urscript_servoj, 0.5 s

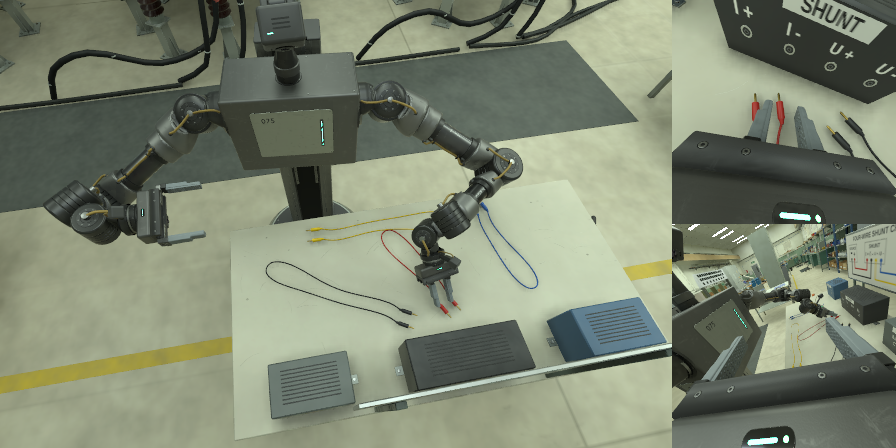R joints 44 52 -3 121 -61 50 -88, 393 -216 1178, -15 99 -7, 98 13 -16, 110. L joints 47 61 -61 123 -56 -67 -45, 548 397 844, 75 21 -63, 28 -96 0, 32. Torso joints 677. Base. Camera 819 74 1828, -49 2 -87, 7 100 -1
servoj([0.7733, 0.9161, -0.0449, 2.1185, -1.0631, 0.8658, -1.5292]) # right
rq_move(0) # right
servoj([0.8264, 1.0712, -1.0634, 2.1433, -0.9773, -1.1700, -0.7864]) # left
rq_move(181) # left
set_torso([0.677])
set_base([0.000, 0.000, 0.0000])

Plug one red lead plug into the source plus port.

servoj([0.7475, 1.0880, -1.1211, 2.0627, -0.5511, -1.1426, -1.1495]) # left
set_base([0.000, 0.000, -0.0001])
